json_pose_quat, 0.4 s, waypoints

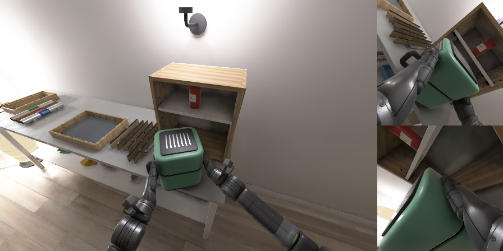R 482 3 138, 23 97 -6, 96 -24 -12, 31, tips 56 105 72, 27 146 93, 4 157 98, -18 148 94, -40 124 83. L 389 64 152, 56 -83 -7, -82 -56 12, 33, tips 56 -106 72, 27 -149 90, 5 -159 94, -17 -150 91, -40 -125 82. Base. Head 0 38. Camera 77 0 642, 79 0 -62, 0 -100 0
{"right": {"position": [0.482, 0.003, 0.138], "rotation": [0.458, -0.598, -0.415, -0.510], "gripper": 0.031, "thumb": [0.056, 0.105, 0.072], "index": [0.027, 0.146, 0.093], "middle": [0.004, 0.157, 0.098], "ring": [-0.018, 0.148, 0.094], "little": [-0.040, 0.124, 0.083]}, "left": {"position": [0.389, 0.064, 0.152], "rotation": [0.357, 0.666, -0.302, 0.581], "gripper": 0.033, "thumb": [0.056, -0.106, 0.072], "index": [0.027, -0.149, 0.090], "middle": [0.005, -0.159, 0.094], "ring": [-0.017, -0.150, 0.091], "little": [-0.040, -0.125, 0.082]}, "base": [0.000, 0.000, 0.000], "head": [0.000, 0.664]}

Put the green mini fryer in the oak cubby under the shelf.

{"right": {"position": [0.472, 0.017, 0.154], "rotation": [0.470, -0.584, -0.423, -0.509], "gripper": 0.028, "thumb": [0.056, 0.102, 0.077], "index": [0.027, 0.139, 0.101], "middle": [0.005, 0.149, 0.106], "ring": [-0.018, 0.140, 0.102], "little": [-0.040, 0.120, 0.088]}, "left": {"position": [0.387, 0.049, 0.170], "rotation": [0.386, 0.645, -0.322, 0.576], "gripper": 0.018, "thumb": [0.056, -0.102, 0.076], "index": [0.027, -0.139, 0.101], "middle": [0.004, -0.149, 0.104], "ring": [-0.017, -0.139, 0.104], "little": [-0.040, -0.121, 0.087]}}
